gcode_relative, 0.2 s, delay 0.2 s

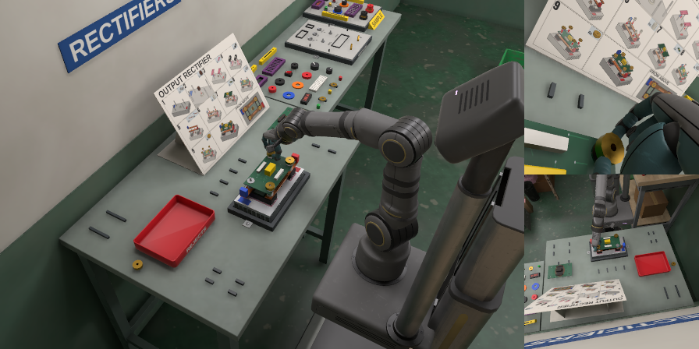R 464 -119 101, 0 1 -100, 86 -51 -1, 12, tips 15 23 90, 14 56 92, 6 38 52. Base. Camera -10 775 1032, 35 -61 -71, -87 -49 0

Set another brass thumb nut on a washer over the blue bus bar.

G91 G1 X-0.4 Y0.2 Z0.1 A0.2 B0.0 C-23.7 S0.0
